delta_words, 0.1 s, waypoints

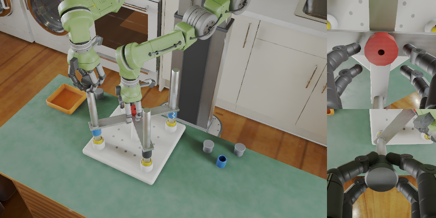R -210 731 767, 0 100 0, 90 0 -44, 9, tips 21 -11 144, 18 14 145, -18 13 145, -18 -14 145. L -89 898 806, -4 100 -1, 34 0 -94, 60, tips 18 38 147, 18 -38 146, -18 -38 146, -18 38 147. Base. Camera 1081, 3 74 68, 100 -4 0

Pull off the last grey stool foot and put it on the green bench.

R left 1 down 1 near 1 tipaway 0 close 9t497520489i501466480m501466479r501534479 L right 2 down 16 away 1 cw 1 open 2t500501500i500498503m500499500r500500500 B500500500
